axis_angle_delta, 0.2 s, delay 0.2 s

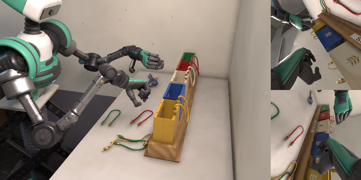R 541 -130 133, 51 -22 -83, 44 89 4, 10, tips 18 29 106, 18 65 108, 7 43 74, -10 40 66, -22 39 59. L 629 87 231, 99 -9 -11, 9 100 0, 10, tips 18 -29 106, 17 -65 108, 6 -44 74, -10 -40 66, -22 -40 59. Base. Camera 588 -1080 641, -8 90 -42, 100 8 -1

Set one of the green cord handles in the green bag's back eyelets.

right position: -3.6 -4.2 -3.6; rotation: 0.26 0.92 -0.30 16.9; gripper: 1.0; thumb: 0.0 -0.1 0.0; index: 0.0 0.0 0.0; middle: 0.0 0.0 0.0; ring: 0.0 0.0 0.0; little: 0.0 0.0 0.0
left position: 0.0 0.0 0.0; gripper: 1.1; thumb: 0.0 0.0 0.0; index: 0.0 0.0 0.0; middle: 0.0 -0.1 -0.1; ring: 0.0 0.0 0.0; little: 0.1 0.0 0.1
base: 0.0 0.0 0.0
